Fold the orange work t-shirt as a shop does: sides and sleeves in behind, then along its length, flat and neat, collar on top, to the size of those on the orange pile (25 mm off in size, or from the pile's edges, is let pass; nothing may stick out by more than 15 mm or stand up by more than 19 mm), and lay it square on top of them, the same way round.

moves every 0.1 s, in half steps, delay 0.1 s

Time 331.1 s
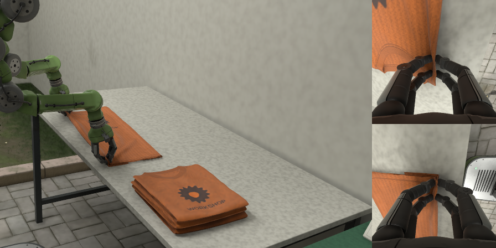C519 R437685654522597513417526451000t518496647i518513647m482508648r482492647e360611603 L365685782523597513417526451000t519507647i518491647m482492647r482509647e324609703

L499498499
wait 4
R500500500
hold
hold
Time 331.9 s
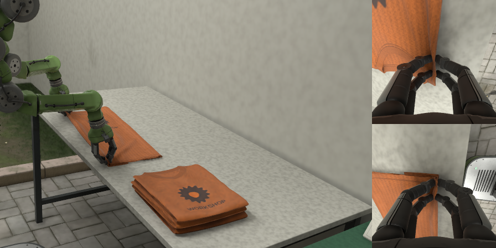C519 R437685654522597513417526451000t518496647i518513647m482508648r482492647e360611603 L365684782523597513417526451000t519507647i518491647m482492647r482509647e324609703

hold
Rt501523485i500466479m500465477r500533478 L499498499t500478486i500534479m500532479r500468480
Rt501504494i500485491m500486490r500512491 L499496499t500496495i500513492m500511492r500489492
Rt500481499i500509498m500513498r500487498 Lt500518499i500486499m500485499r500514499
Rt500479499i500519500m500523499r500478499 Lt500523500i500476500m500476500r500524500
Rt500473500i500524501m500527500r500474501 Lt500527501i500471501m500472501r500528501
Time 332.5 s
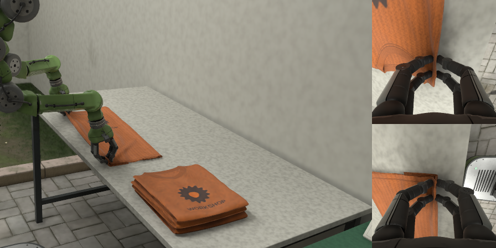C519 R437685654522597513417526451018t518483646i518517645m482515646r482484645e360611603 L365684782523597513417526451021t519520646i518483646m482483646r482517645e324609703

Rt500484500i500516501m500519500r500481501 Lt500514501i500482501m500482501r500518501
Rt500493500i500506500m500507500r500493500 Lt500505500i500493500m500493500r500507500
Lt500499500
Rm500498501r500502501 Li500501500m500501500r500499500
Rt500501500
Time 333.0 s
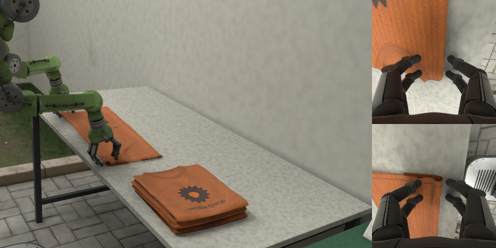C519 R437685654522597513417526451047t518468646i518532646m482531647r482469647e360611603 L365684782523597513417526451051t519533647i518467646m482466647r482534646e324609703

Rr500501500
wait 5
R496498496 L496500496
R490498493499500501500 L490500493499500501500
R483498490499500504500 L483498490499500504500
R478496485496500507500 L477494487496500507500
